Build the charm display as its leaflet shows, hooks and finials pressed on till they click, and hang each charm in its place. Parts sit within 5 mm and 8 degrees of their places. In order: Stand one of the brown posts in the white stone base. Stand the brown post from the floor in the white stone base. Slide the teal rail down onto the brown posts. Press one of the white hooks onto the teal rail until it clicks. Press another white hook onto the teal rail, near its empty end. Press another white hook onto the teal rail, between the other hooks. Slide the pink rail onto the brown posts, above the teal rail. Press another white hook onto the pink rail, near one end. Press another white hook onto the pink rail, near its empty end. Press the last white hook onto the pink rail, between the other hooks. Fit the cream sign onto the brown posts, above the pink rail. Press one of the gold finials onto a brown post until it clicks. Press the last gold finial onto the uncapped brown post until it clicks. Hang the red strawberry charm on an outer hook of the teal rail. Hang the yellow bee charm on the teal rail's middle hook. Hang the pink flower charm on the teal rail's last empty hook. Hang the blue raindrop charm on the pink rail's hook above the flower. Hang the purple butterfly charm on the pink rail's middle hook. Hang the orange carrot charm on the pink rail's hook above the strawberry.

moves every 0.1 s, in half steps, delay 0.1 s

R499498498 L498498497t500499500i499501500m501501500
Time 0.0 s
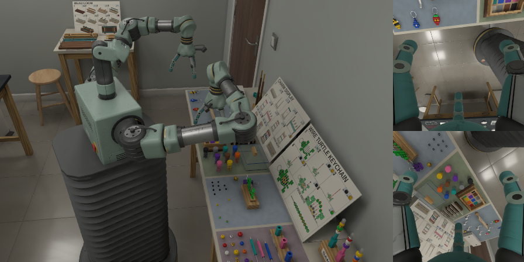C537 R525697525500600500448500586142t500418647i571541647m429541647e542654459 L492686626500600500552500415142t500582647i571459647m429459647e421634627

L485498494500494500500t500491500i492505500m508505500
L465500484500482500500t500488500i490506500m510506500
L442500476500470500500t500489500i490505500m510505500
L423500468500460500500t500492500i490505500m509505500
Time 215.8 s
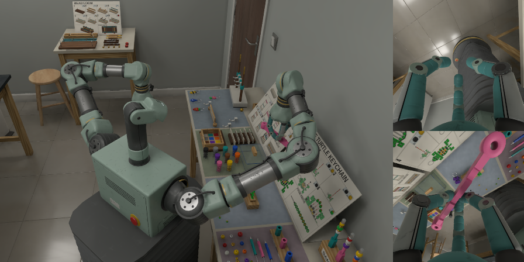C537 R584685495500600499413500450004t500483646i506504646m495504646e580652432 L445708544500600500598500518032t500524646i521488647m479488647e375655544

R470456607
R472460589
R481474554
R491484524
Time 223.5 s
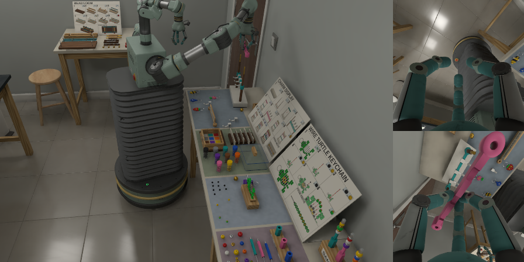C537 R575679689500600500400500499004t500483646i505504646m495504646e535646638 L474708780500600500595500468032t500524646i521488647m479488647e413655814

R484570489
R490550493
hold
hold
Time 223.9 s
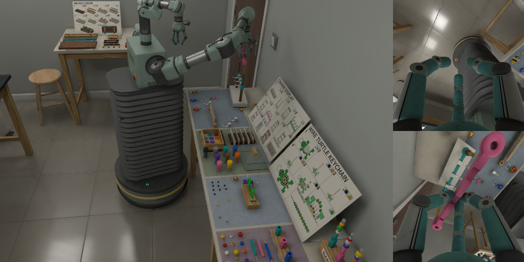C537 R573690687500600500400500499004t500483646i505504646m495504646e540654630 L474708780500600500595500468032t500524646i521488647m479488647e413655814

hold
R501498504500498497500
R505500514501496494500
R507502522502496493500
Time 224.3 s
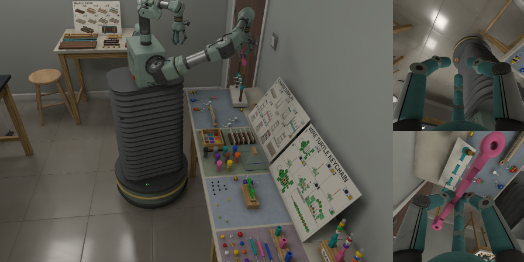C537 R574691688501600500400501498004t500483646i505504646m495504646e540655630 L474708780500600500595500468032t500524646i521488647m479488647e413655814

R505504524502498493500 L499498498
R504506515
R502510506500500497500
R499512498
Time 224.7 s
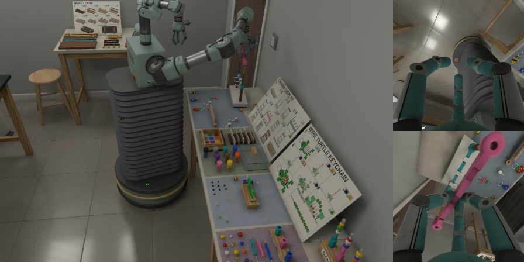C537 R575692692504600501400504497004t500483646i505504646m495504646e540656632 L474708780500600500595500468032t500524646i521488647m479488647e413655814

R498514497
R498514497
R498512497
R498508497
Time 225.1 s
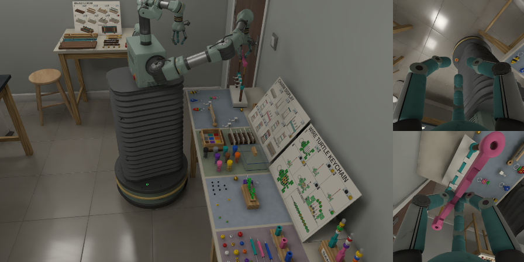C537 R575695692504600501400504497004t500483646i505504646m495504646e541658632 L474708780500600500595500468032t500524646i521488647m479488647e413655814

hold
hold
hold
R499522498
R499544498
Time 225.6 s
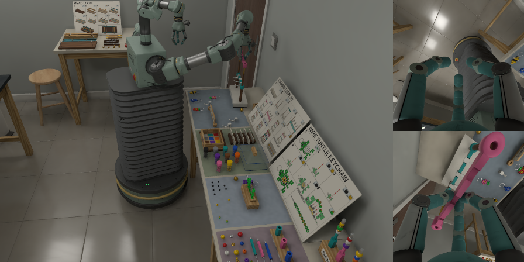C537 R575695692504600501400504497004t500483646i505504646m495504646e542659631 L474708780500600500595500468032t500524646i521488647m479488647e413655814

R500558497
R499552496
R499538496
R498526497
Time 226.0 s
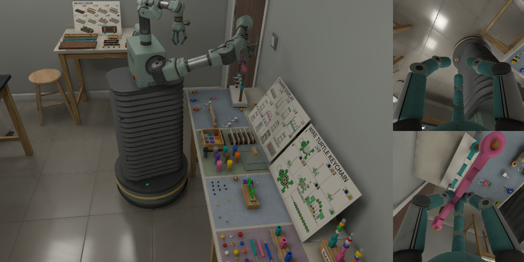C537 R575703692504600501400504497004t500483646i505504646m495504646e543664630 L474708780500600500595500468032t500524646i521488647m479488647e413655814

hold
hold
hold
hold
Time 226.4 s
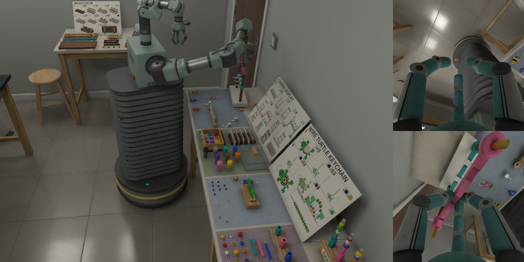C537 R575707692504600501400504497007t500481647i507505647m494505647e544667629 L474708780500600500595500468032t500524646i521488647m479488647e413655814

R498498497t500508497i490494494m510494494
Rt500499500i499500500m501500500
Rt500499500i501501500m499501500
Rt500498500i502501500m498501500
Rt500497499i503501499m497501499
Rt500492500i510505500m490505500
Rt500489500i514507500m486508500
Rt500494500m488507500
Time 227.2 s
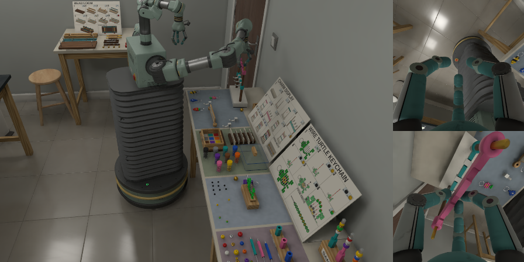C537 R575707692504600501400504497025t500473646i515509646m485509646e544667629 L474708780500600500595500468032t500524646i521488647m479488647e413655814

Rt500500501
Rt500503500
hold
hold
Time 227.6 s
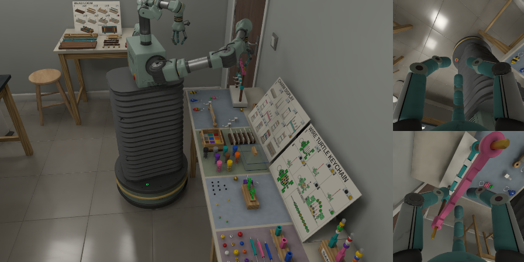C537 R575707692504600501400504497035t500473646i522513646m478513646e544667629 L474708780500600500595500468032t500524646i521488647m479488647e413655814

R499472498t500502500i499499500m501499500
R498446497t500507498i492495497m507495497
R495426496t500501500i498499500m501499500
R488428494t500506498i492495497m508495497
R472446486t500500501i502501502m499501502
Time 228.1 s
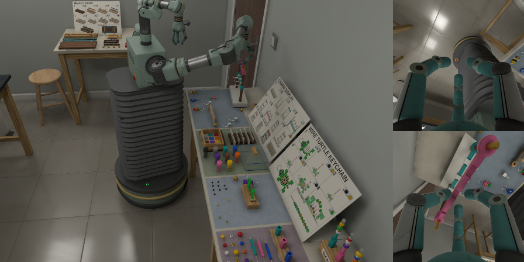C537 R575701692504600501400504497026t500478645i518510645m482511645e543662630 L474708780500600500595500468032t500524646i521488647m479488647e413655814

R452468476t500504499i495498499m504497499e498490477
R426500465t500498501i504503502m496502502
R406528455500500503500t500498501i503502501
R397558452500502503500
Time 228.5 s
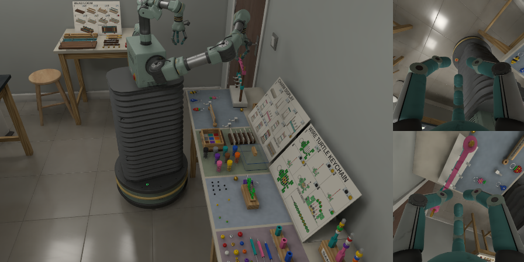C537 R568694689504600501400505497022t500480645i516509645m484509645e542659626 L474708780500600500595500468032t500524646i521488647m479488647e413655814

R397576452
R402592456500502503500
R408600457
R413606460499502506500
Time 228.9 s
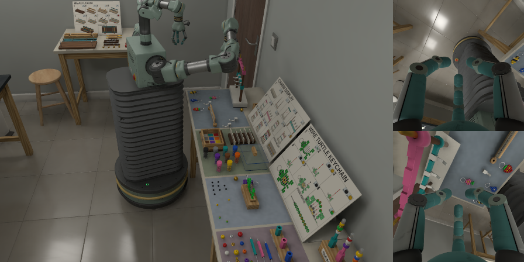C537 R550708680504600501400504498029t500478646i519511646m480511646e544673613 L474708780500600500595500468032t500524646i521488647m479488647e413655814

R420610463
R425614466e504606475
R429618468e498604474
R434622469500500503500e493604478
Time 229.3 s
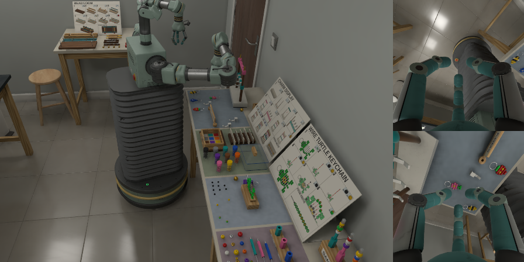C537 R536727674502600500400502498029t500478646i519511646m480511646e545690607 L474708780500600500595500468032t500524646i521488647m479488647e413655814

R440620473
R452612479500502503500
R465592484
R480558490
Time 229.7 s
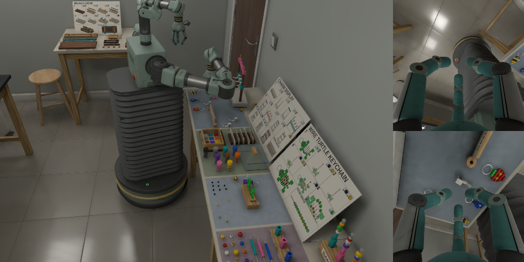C537 R528745670501600500400501499029t500478646i519511646m480511646e544702604 L474708780500600500595500468032t500524646i521488647m479488647e413655814

hold
R496506498
hold
hold
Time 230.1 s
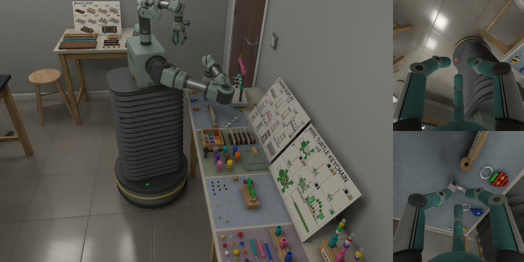C537 R525752669501600500400501499029t500478646i519511646m480511646e542707603 L474708780500600500595500468032t500524646i521488647m479488647e413655814

hold
hold
hold
R500496500
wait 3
Rt500491500i496497501m504498501
hold
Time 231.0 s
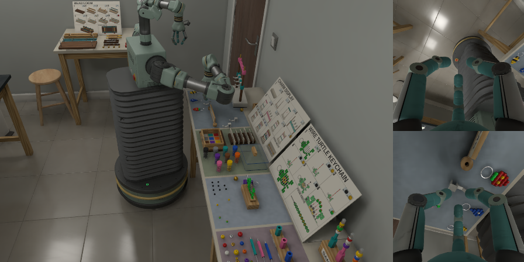C537 R525752669501600500400501499029t500477647i519511647m480511647e542707603 L474708780500600500595500468032t500524646i521488647m479488647e413655814

Rt500491500i496497501m504498501
Rt500493500i495498500m504497500
Ri495498500m504497500
Rt500498500i495497500m505497500
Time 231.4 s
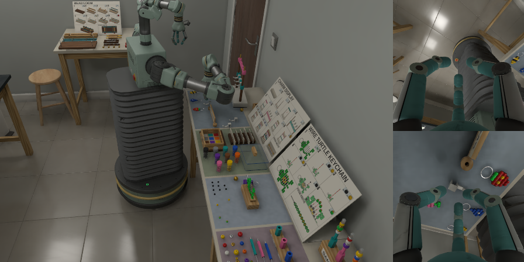C537 R525752669501600500400501499029t500465647i514508648m485508648e542707603 L474708780500600500595500468032t500524646i521488647m479488647e413655814

Ri495497499m505497500
Ri495497499m506497499
Ri497498499
hold
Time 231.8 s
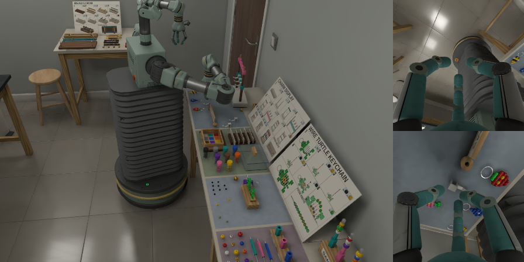C537 R525752669501600500400501499022t500464647i509505647m490505648e542707603 L474708780500600500595500468032t500524646i521488647m479488647e413655814

hold
R499516498501500502500
R499532498
R499544498
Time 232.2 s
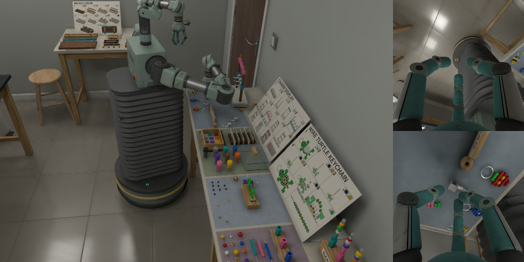C537 R525755670500600500400500499019t500464647i508504647m493504647e542709603 L474708780500600500595500468032t500524646i521488647m479488647e413655814

R499542498500502500500
R499536498
R499528498
R499516498500500500500
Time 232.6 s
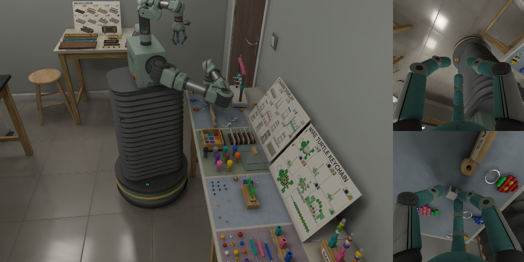C537 R526761670500600500400500500019t500464647i508504647m493504647e541713602 L474708780500600500595500468032t500524646i521488647m479488647e413655814

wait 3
Rt500501501
hold
Rt500501501
Rt500502501
hold
Rt500502501
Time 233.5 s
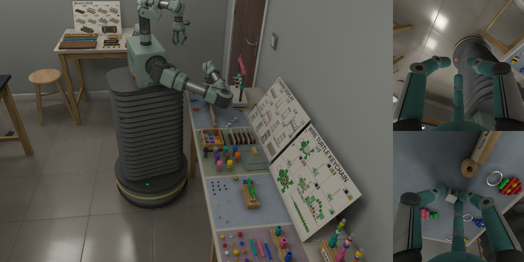C537 R526762669500600500400500500018t500466648i508504647m493504647e541714602 L474708780500600500595500468032t500524646i521488647m479488647e413655814

Rt500503501
Rt500503500
Rt500505500
Rt500505499
Rt500505499
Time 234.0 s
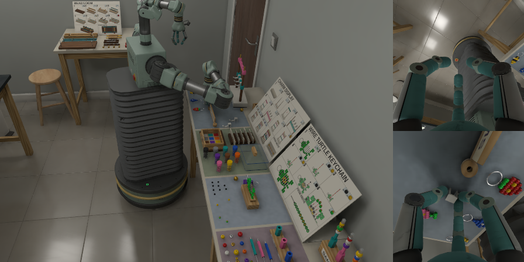C537 R526762669500600500400500500014t500471649i508504647m493504647e541714602 L474708780500600500595500468032t500524646i521488647m479488647e413655814

Rt500505499
Rt500505499
Rt500505499i498499499m501499499
R499488498t500505498
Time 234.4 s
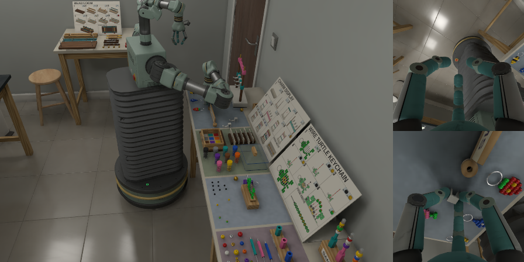C537 R526762670500600500400500500013t500475648i508505647m493505647e541714602 L474708780500600500595500468032t500524646i521488647m479488647e413655814

R499470498t500506498i497498499m501498499
R503444500t500506498i498497499m502497499
R510422500m502496498
R522404503i499496498
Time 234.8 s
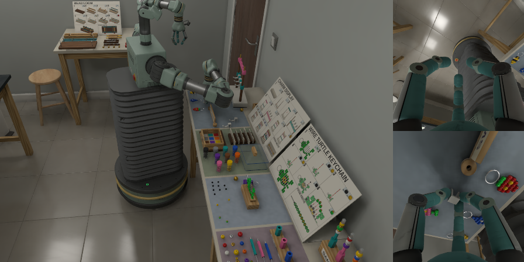C537 R526757670500600500400500500012t500476648i507505647m492505647e542709602 L474708780500600500595500468032t500524646i521488647m479488647e413655814

R534390505
R543382508
R550378507500498500500
R556380508
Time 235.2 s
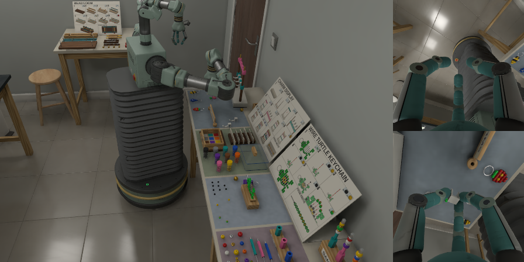C537 R532739671500600500400500500012t500476648i507505647m493505647e544695604 L474708780500600500595500468032t500524646i521488647m479488647e413655814

R560382510
R563384510
R567386512
R571390512
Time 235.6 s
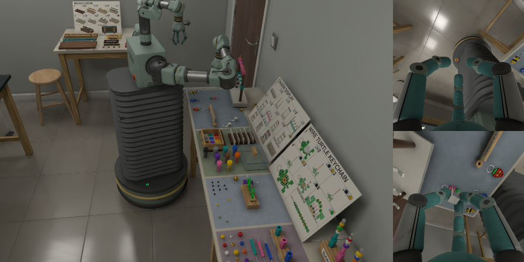C537 R541722673499600500400499499012t500476648i507505647m493505647e544683605 L474708780500600500595500468032t500524646i521488647m479488647e413655814

R577394512
R582398513500498500500
R588404514
R591420514
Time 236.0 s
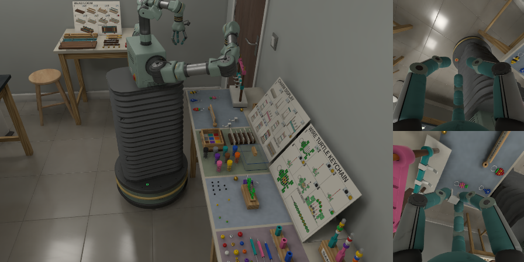C537 R556702676499600500400499499012t500476648i507505647m493505647e542664612 L474708780500600500595500468032t500524646i521488647m479488647e413655814

R591440514
R580466513500500497500
R563492508
R541516504
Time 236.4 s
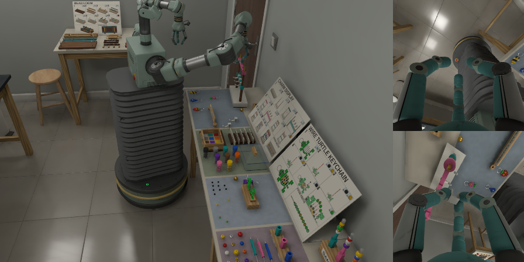C537 R569693678498600500400498498012t500476648i507505647m493505647e540657619 L474708780500600500595500468032t500524646i521488647m479488647e413655814

R521538502e514536509
R507540500
R500528497
hold
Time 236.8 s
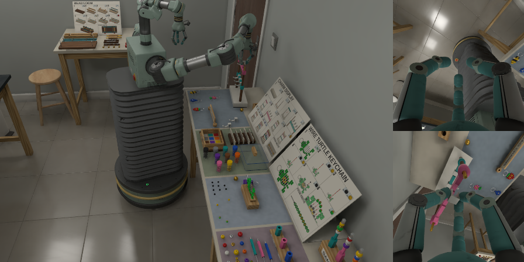C537 R574697679499600500400499498012t500476648i507505647m493505647e542661621 L474708780500600500595500468032t500524646i521488647m479488647e413655814

hold
hold
hold
hold
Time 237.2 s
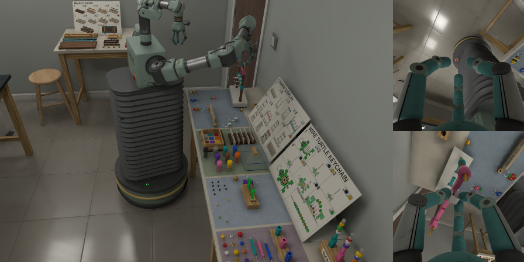C537 R574699679500600500400500498012t500476648i507505647m493505647e542662620 L474708780500600500595500468032t500524646i521488647m479488647e413655814

R499500498501500504500
R499502498502500509500
R499508498
R498510497499500506500
R498512497
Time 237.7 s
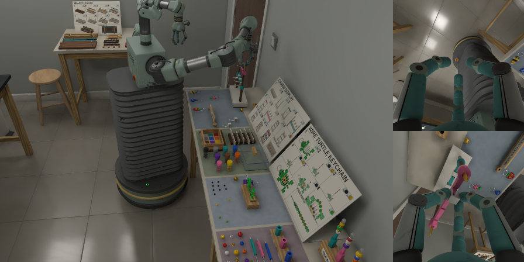C537 R574700679496600500400496498012t500476648i507505647m493505647e542662621 L474708780500600500595500468032t500524646i521488647m479488647e413655814

R498512497
R498512497
R498512497
hold
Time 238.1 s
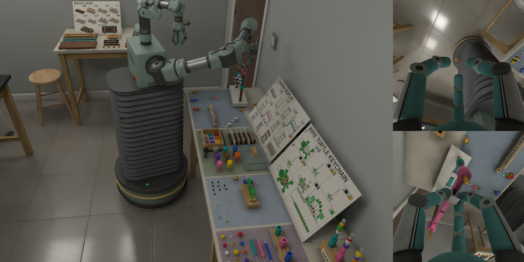C537 R574702679495600500400495498012t500476648i507505647m493505647e543664621 L474708780500600500595500468032t500524646i521488647m479488647e413655814

hold
hold
hold
R497508500
R499516498
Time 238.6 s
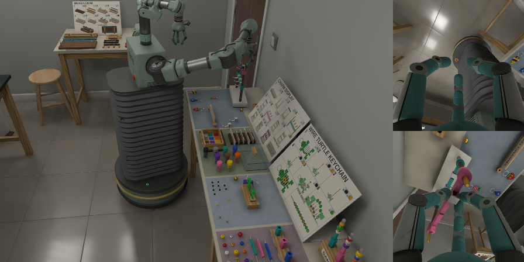C537 R574703679495600500400495498012t500476648i507505647m493505647e543664621 L474708780500600500595500468032t500524646i521488647m479488647e413655814

R499520498
R499516498
R498510497
hold
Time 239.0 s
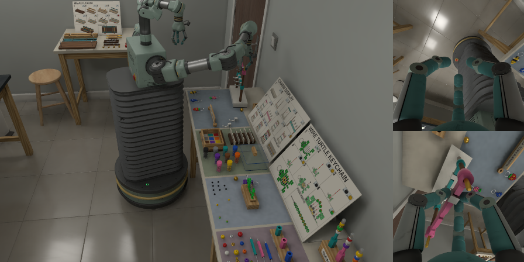C537 R574707679495600500400495498012t500476648i507505647m493505647e544667620 L474708780500600500595500468032t500524646i521488647m479488647e413655814

hold
hold
hold
R499504498
R499508498
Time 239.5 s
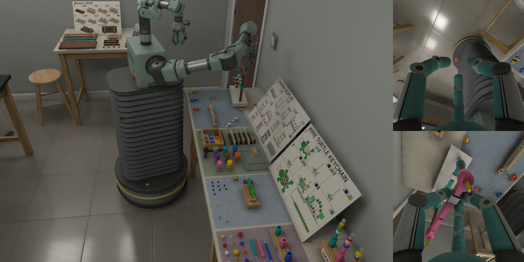C537 R574707679495600500400495498012t500476648i507505647m493505647e544667620 L474708780500600500595500468032t500524646i521488647m479488647e413655814

R499514498
R499518498i499498499
R500522497t500504499
R500524497
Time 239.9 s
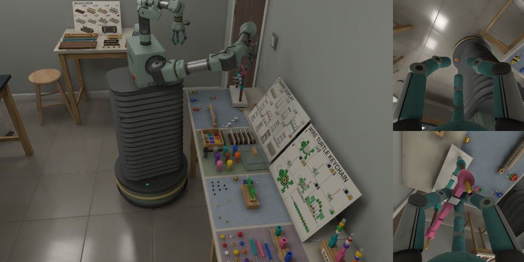C537 R574707679496600500400496498012t500476648i508505646m493505646e544668620 L474708780500600500595500468032t500524646i521488647m479488647e413655814

hold
Rm501498500
Ri499499500
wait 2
R501514494
R499506496
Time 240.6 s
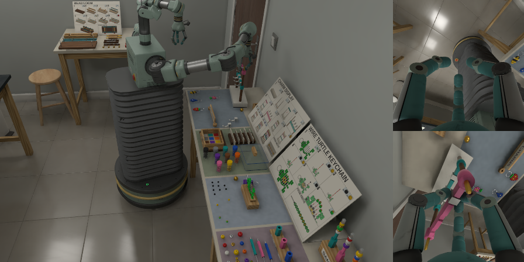C537 R574708680496600500400496498012t500476648i508505646m493505646e544668620 L474708780500600500595500468032t500524646i521488647m479488647e413655814

R499498496
R500492497
R498492497
R498492497
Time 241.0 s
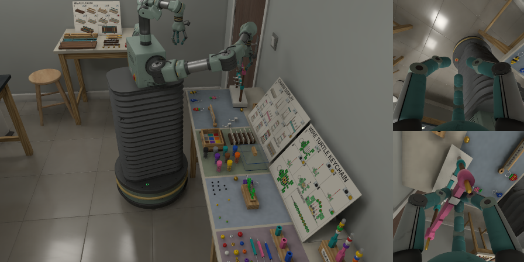C537 R575707679495600500400495498012t500476648i508506646m493505647e544667620 L474708780500600500595500468032t500524646i521488647m479488647e413655814

hold
Rt500504499
hold
hold
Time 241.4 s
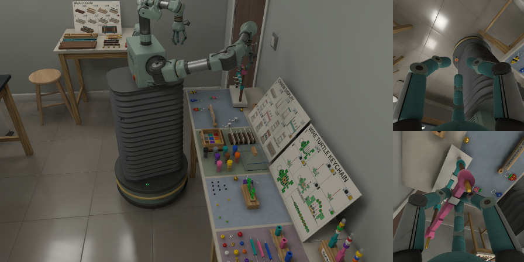C537 R574707679495600500400495498013t500476648i508506646m493505647e544667620 L474708780500600500595500468032t500524646i521488647m479488647e413655814

R499502498
R497506500
hold
hold
R498502497
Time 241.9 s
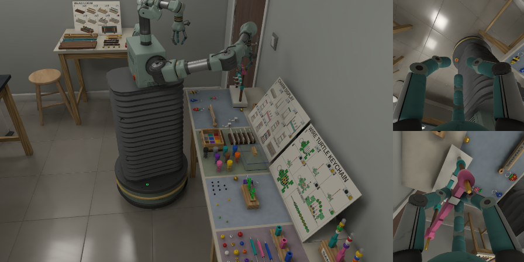C537 R574707679495600500400495498012t500476648i508506647m493505647e544667620 L474708780500600500595500468032t500524646i521488647m479488647e413655814

hold
hold
Rt500498499i502501500m498501500
hold
Rt500498499
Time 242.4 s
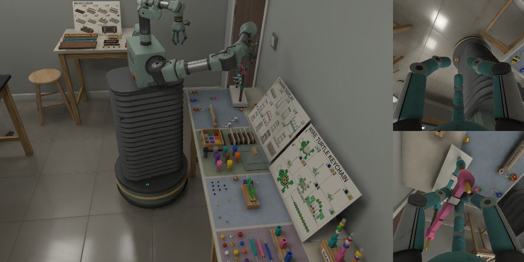C537 R574707679495600500400495498014t500474648i509506646m492506647e544667620 L474708780500600500595500468032t500524646i521488647m479488647e413655814

Rt500498499m498501500
Rt500497500m499500500
Rt500496500
Rt500495501m501500500
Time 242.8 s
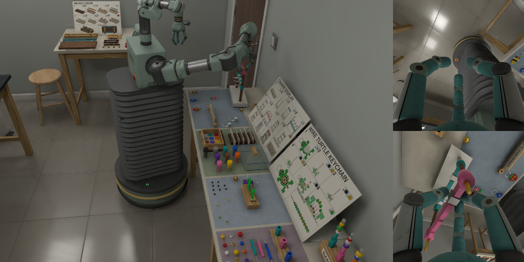C537 R574708679495600500400495498019t500471647i510506646m491506647e544668620 L474708780500600500595500468032t500524646i521488647m479488647e413655814

Rt500495501
Rt500495500
Rt500496500
Rt500496500
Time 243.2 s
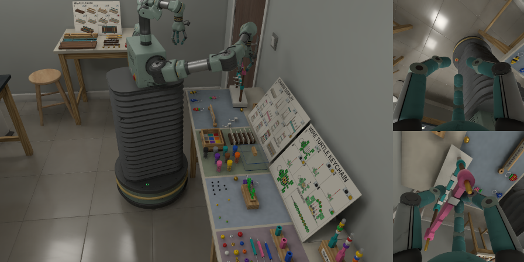C537 R574708679495600500400495498023t500465648i510506647m491506647e544668620 L474708780500600500595500468032t500524646i521488647m479488647e413655814

Rt500496500
Rt500496500
Rt500497500
R499488498t500498500
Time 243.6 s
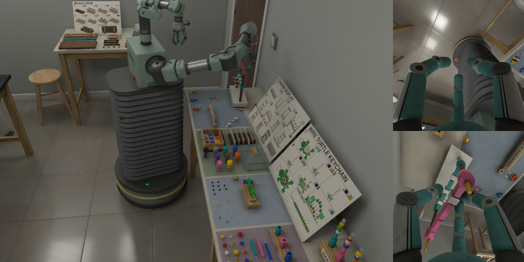C537 R574708679495600500400495498026t500460648i510506647m491506647e544668620 L474708780500600500595500468032t500524646i521488647m479488647e413655814

R499468498
R499448498
R498436497t500501499m499500500
R496430495t500502499
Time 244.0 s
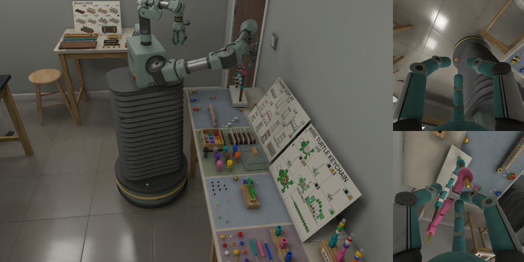C537 R574703679495600500400495498026t500459648i510506647m491506647e543665621 L474708780500600500595500468032t500524646i521488647m479488647e413655814

R494424489t500503499m499499500
R494424479i500499500
R491436464500500497500
R486462448
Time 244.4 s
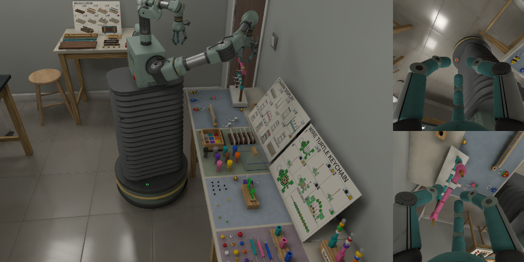C537 R574691678495600500400495498024t500462647i510506647m490506647e540656622 L474708780500600500595500468032t500524646i521488647m479488647e413655814

R482494426
R478526411
R476554398502498499500e498556394
R475574396
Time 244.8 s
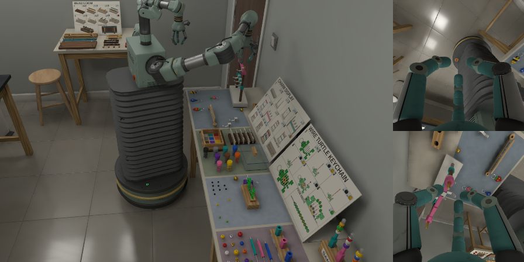C537 R571690666496600500400496498024t500462646i510506646m490506647e538654612 L474708780500600500595500468032t500524646i521488647m479488647e413655814

R475588396500498497500
R477594402
R476598408
R478602414
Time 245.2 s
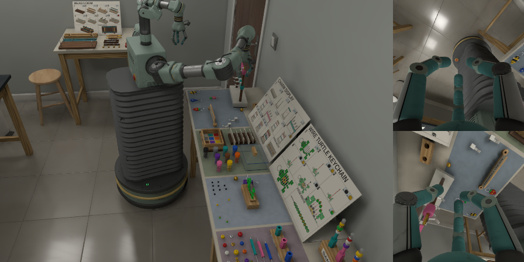C537 R568707647498600500400498497024t500462646i510506646m490506647e535670589 L474708780500600500595500468032t500524646i521488647m479488647e413655814

R479608418499500498500
R481612424
R482616429500498497500
R483618438
